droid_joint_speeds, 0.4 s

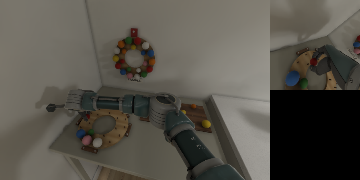R joints 83 0 -89 76 48 -76 71, 599 193 77, 0 -1 -100, 99 16 0, 25, tips 16 26 124, 24 65 126, 6 66 125, -10 43 56, -22 42 51. Torso joints 671. Base. Head -7 36. Camera 142 -11 558, 81 -11 -58, -13 -99 0

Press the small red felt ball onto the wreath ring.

[0.00, 0.00, 0.00, 0.00, 0.00, 0.00, 0.00, 0.89, -0.001, -0.003, 0.000, 0.000, 0.004, 0.000, 0.001, 0.003, 0.001, 0.000, 0.000, 0.000, 0.000, 0.000, 0.000, 0.000, 0.000, 0.000, 0.000, 0.00, 0.00]
